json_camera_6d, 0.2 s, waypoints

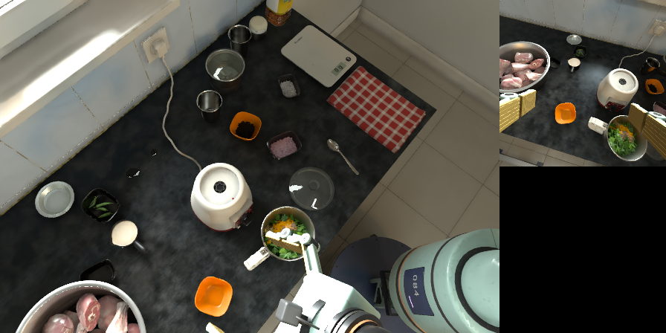R -11 208 620, -54 -4 84, 55 -77 32, 176. Base. Camera 966, 4 -36 -93
{"arm": {"position": [-0.011, 0.208, 0.620], "rotation": [-0.630, -0.639, -0.441, 0.553, -0.768, 0.323], "gripper": 0.176}, "base": [0.000, 0.000, 0.000]}

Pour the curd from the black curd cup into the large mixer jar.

{"arm": {"position": [-0.012, 0.218, 0.644], "rotation": [-0.629, -0.640, -0.442, 0.553, -0.768, 0.323], "gripper": 0.176}, "base": [0.000, 0.000, 0.000]}
